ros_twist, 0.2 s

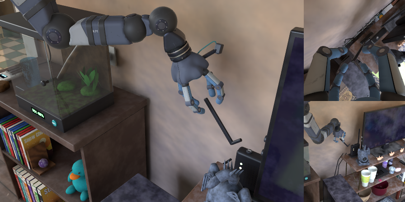R 428 370 230, 37 32 -87, 26 -94 -23, 56, tips 0 -35 147, 37 0 146, 0 37 146, -37 0 146. Base. Camera 859 -224 662, -64 58 -51, 68 74 -2

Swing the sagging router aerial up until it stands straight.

twist: {linear: {x: 0.020, y: 0.002, z: -0.024}, angular: {x: 0.03, y: -0.04, z: -0.04}}
gripper: {position: 0.048}
thumb: {thumb_x: 0.000, thumb_y: 0.015, thumb_z: 0.000}
index: {index_x: -0.010, index_y: 0.000, index_z: 0.000}
middle: {middle_x: 0.000, middle_y: -0.010, middle_z: 0.000}
ring: {ring_x: 0.010, ring_y: 0.000, ring_z: 0.000}
cmd_vel: {linear: {x: 0.000, y: 0.000}, angular: {z: 0.00}}
